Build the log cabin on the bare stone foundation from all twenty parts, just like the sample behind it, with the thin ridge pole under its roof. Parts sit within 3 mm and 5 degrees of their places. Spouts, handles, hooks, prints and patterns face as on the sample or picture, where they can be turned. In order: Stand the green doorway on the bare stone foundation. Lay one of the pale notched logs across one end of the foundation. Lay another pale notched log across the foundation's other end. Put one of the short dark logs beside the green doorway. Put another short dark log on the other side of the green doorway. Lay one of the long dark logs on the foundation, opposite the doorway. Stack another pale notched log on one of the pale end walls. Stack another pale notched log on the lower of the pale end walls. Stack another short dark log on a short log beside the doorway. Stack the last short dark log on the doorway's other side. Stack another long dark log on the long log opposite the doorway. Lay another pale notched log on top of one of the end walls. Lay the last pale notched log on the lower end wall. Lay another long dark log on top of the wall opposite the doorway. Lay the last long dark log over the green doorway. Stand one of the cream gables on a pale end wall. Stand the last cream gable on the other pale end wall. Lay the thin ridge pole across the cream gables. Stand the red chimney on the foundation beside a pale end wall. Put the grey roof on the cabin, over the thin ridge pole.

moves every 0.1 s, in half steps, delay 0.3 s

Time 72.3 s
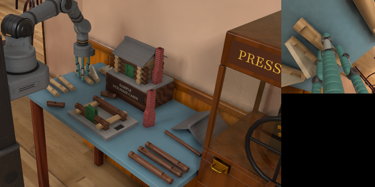C530 R428744714499600500421499439039e409627678

R505440433498476502500e496432456
R509454406498464502500
R513466388498458500500
R519474381498454500500
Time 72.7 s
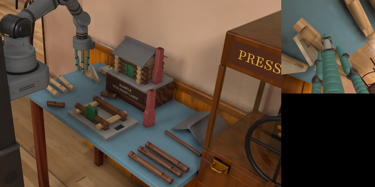C530 R428733709499600500425499434039e408618675

R523478378498452502500
R529480379498452502500
R535480381498452500500
R539482382498452500500
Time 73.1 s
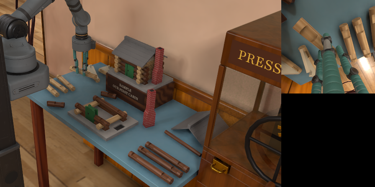C530 R432724682499600501453500411039e411601658

R543484383498450502500
R551486384496450501500
R557488386496450499500e544484432
R560490389498450500500e545490430
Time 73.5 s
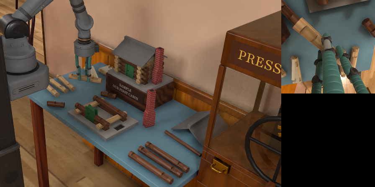C530 R438721660499600501483501401039e416594647

R564492391498452500500e548494431
R569496393498452500500e558500433
R575500396498452500500e558506435
R577504403498452500500
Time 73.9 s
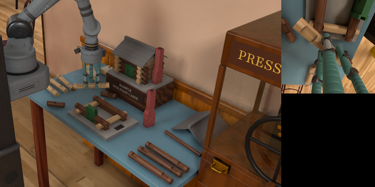C530 R452718634499600500525501403039e429590628

R576514407498454500500
R572530418498458500500
R562542434500464500500
R545542457500476498500
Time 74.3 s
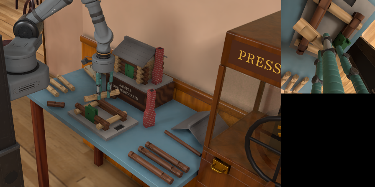C530 R466718615498600500553501415039e439591617

R524534477498488498500
R508518492
hold
hold
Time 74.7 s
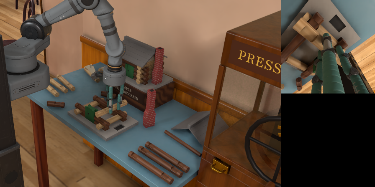C530 R478727603498600500571502429039e452599607

hold
R500518502
R500534502500498500500
R500534502
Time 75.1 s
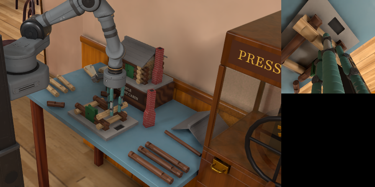C530 R479728602498600499571501430039e454601607

R500524500
R500512500
hold
hold
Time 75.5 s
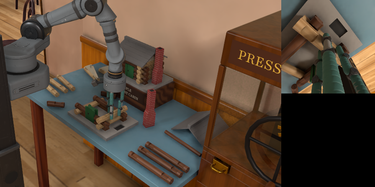C530 R478734602498600499572501431039e456605606

R500500500500500500515
hold
hold
hold
hold
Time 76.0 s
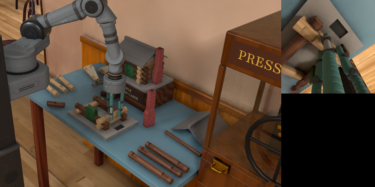C530 R478735602499600499572501431039e457606606

hold
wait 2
R500492500
R498482502
R493462505500498500500
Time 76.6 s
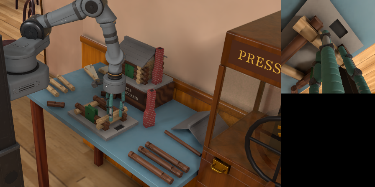C530 R478735602498600499572501431054e457606606

R485446513500494500500
R462444532500482500500
R437452553500470500500
R419464570500462500500e429460550
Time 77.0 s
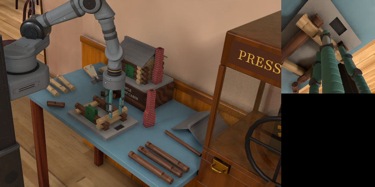C530 R478729603499600499573500431054e455603607

R411474576500460502500e426470555
R408484580500458502500
R408492580502456502500
R408502580502456502500
